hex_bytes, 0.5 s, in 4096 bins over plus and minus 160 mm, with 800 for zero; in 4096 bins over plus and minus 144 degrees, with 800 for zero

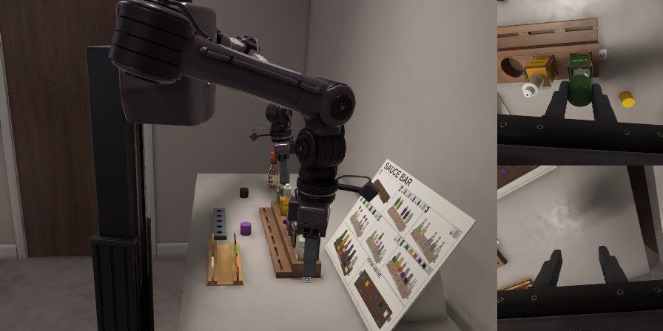R 122 375 705, 0 100 0, -25 0 -97, 50. L 128 423 1361, 13 99 -1, 9 0 100, 31. Base. Camera 1432, 1 27 96, 100 -3 0

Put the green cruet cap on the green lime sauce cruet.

7FF7FD7FE8008008008AE7FF80480586A805B67FDA800800800
